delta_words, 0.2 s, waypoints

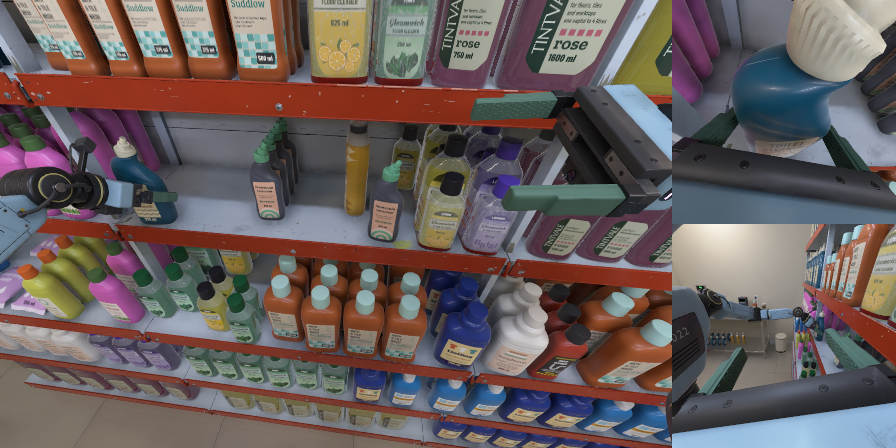R 149 115 240, -99 7 8, 6 -24 97, 110. L -432 376 551, 22 57 79, 96 0 -28, 110. Camera 451, 0 65 76, 100 0 0

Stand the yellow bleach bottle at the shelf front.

L left 5 up 1 near 18 tipaway 0
